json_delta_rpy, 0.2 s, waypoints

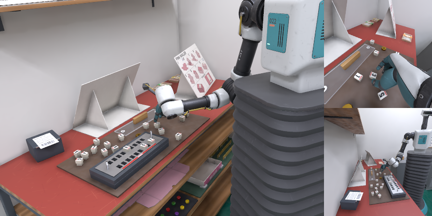R 327 -462 71, 32 -34 -89, -73 -68 0, 18, tips 15 23 124, 15 70 125, 7 43 74, -10 40 66, -22 39 60. Base. Camera 656 676 637, -27 -88 -40, -94 33 -7

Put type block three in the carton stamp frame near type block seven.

{"arm": {"position": {"x": 3.0, "y": -7.6, "z": -10.8}, "rotation": {"roll": -0.1, "pitch": 0.1, "yaw": 0.8}, "thumb": {"thumb_x": 0.1, "thumb_y": -0.1, "thumb_z": 0.0}, "index": {"index_x": 0.5, "index_y": -0.5, "index_z": -0.1}, "middle": {"middle_x": -0.9, "middle_y": 0.7, "middle_z": -0.6}, "ring": {"ring_x": -0.1, "ring_y": -0.1, "ring_z": 0.0}, "little": {"little_x": 0.3, "little_y": 0.0, "little_z": 0.0}}, "base": {"forward": 0.1, "left": 0.0, "turn_left": 0.0}}
